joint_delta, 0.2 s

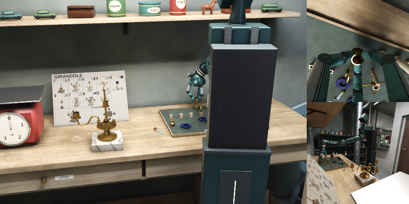R joints -2 65 32 41 -91 89, 690 102 92, 12 3 -99, 7 -100 -2, 20, tips 0 -19 151, 15 9 151, -16 9 152. Torso joints 662. Base. Camera -1246 215 761, 94 7 -34, 7 -100 -1

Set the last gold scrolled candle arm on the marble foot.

R500504507500491508485t500520490i477487485m525485483 B500500500
